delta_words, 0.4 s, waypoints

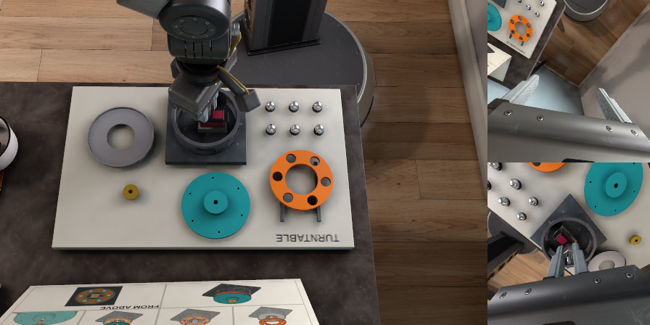R -36 717 375, 0 100 0, -50 0 -87, 16. L 382 461 304, 0 100 0, 92 0 38, 110. Camera 1564, 3 93 37, 100 -3 0

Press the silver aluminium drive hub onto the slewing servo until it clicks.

R down 4 ccw 1 open 11 L right 0
